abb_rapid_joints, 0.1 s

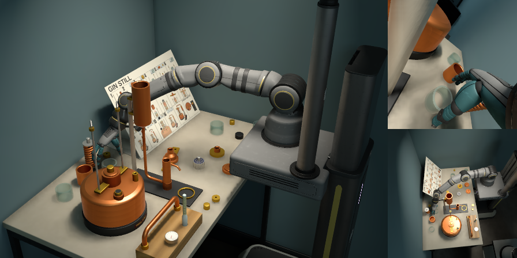R joints -4 78 22 45 15 38 -70, 626 222 803, 0 0 -100, 44 90 0, 81, tips 12 -9 104, 18 88 105, 4 88 105. Torso joints 576. Base. Camera -331 1393 1841, 39 -75 -53, -89 -46 0
MoveAbsJ [-3.5,78.2,22.4,45.1,15.0,38.2,-69.6], vmax, fine, tool0;
g_MoveTo 80.6;
Set_thumb [12.5,-9.1,103.7];
Set_index [18.2,87.6,104.6];
Set_middle [3.6,88.1,105.2];
Set_torso [575.6];
Set_base [0.0,0.0,0.0];

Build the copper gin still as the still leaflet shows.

MoveAbsJ [-3.9,79.8,22.3,43.3,14.9,38.7,-69.6], vmax, fine, tool0;
Set_thumb [12.6,-9.5,103.9];
Set_middle [3.6,88.2,105.2];
Set_base [0.1,0.0,0.0];
